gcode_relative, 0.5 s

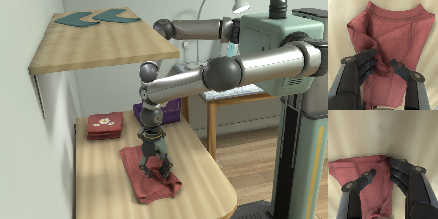R 540 -126 33, 1 -1 -100, -100 -2 -1, 30, tips 0 -25 145, 23 23 147, 0 23 146, -23 22 147. L 578 114 39, 0 0 -100, 100 1 0, 30, tips 0 25 145, 23 -22 147, 0 -23 146, -23 -23 146. Base. Camera 768 1107 750, -21 -89 -41, -97 25 -5

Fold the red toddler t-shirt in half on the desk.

T1 G91 G1 X3.1 Y0.0 Z-0.6 A0.0 B0.0 C0.0 S30.7
T2 G91 G1 X2.7 Y-0.3 Z0.3 A0.0 B0.0 C0.0 S30.4
